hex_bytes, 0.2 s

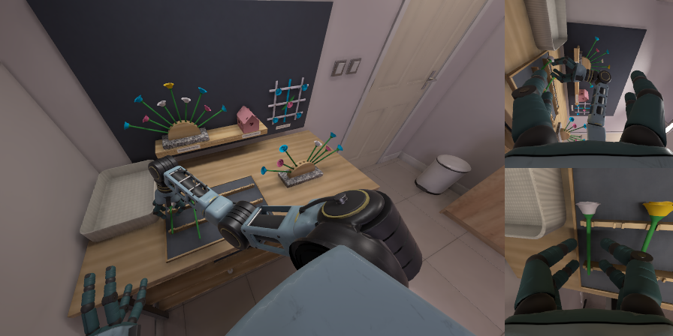R -322 580 367, -20 98 -8, 90 22 38, 31, tips 19 -23 131, 19 23 131, -19 23 131, -19 -23 131. L -300 454 100, -34 -6 94, -4 -100 -8, 112, tips 19 66 131, 19 -66 131, -19 -66 131, -19 66 131. Base. Head -47 43. Camera 652, 0 69 73, 100 0 0

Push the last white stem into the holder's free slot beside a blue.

7FA8028D7800800800CEB80081A8078007E08008007DF800800821800800800800800800800000800800800800800800800800800800800800800800800800800
